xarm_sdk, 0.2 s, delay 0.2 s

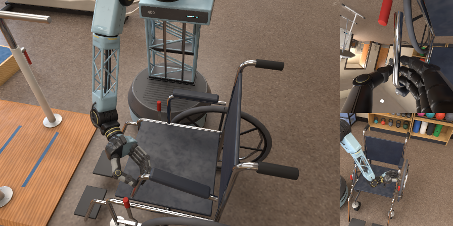R 942 85 696, 69 67 -29, -73 66 -19, 13, tips 0 -19 175, 30 17 178, 0 18 178, -30 18 178. Camera 1340 286 1523, -65 -14 -74, -21 98 0
arm.set_servo_cartesian([941.7, 85.4, 695.9, -146.8, 69.8, -100.8])
arm.set_gripper_position(75)
arm.move_thumb(0.0, -18.9, 174.8)
arm.move_index(30.3, 17.2, 177.7)
arm.move_middle(0.0, 17.9, 177.8)
arm.move_ring(-30.3, 18.2, 177.9)

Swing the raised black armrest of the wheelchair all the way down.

arm.set_servo_cartesian([944.5, 88.1, 640.6, -160.5, 81.0, -114.4])
arm.set_gripper_position(2)
arm.move_thumb(0.0, 1.6, 165.8)
arm.move_index(30.3, 5.0, 173.3)
arm.move_middle(0.0, 5.3, 173.3)
arm.move_ring(-30.3, 5.3, 173.3)
